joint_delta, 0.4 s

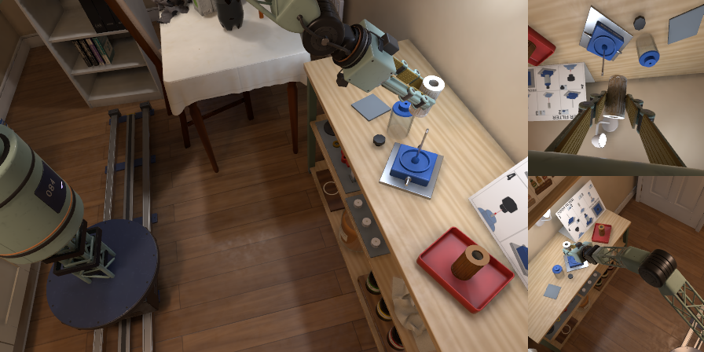R joints 7 54 82 0 -6 9, 1190 -136 280, 76 -9 -64, 21 97 12, 49. Torso joints 166. Camera 729 -718 887, 4 59 -81, 97 -21 -11

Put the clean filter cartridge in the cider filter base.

R519513512500431420491
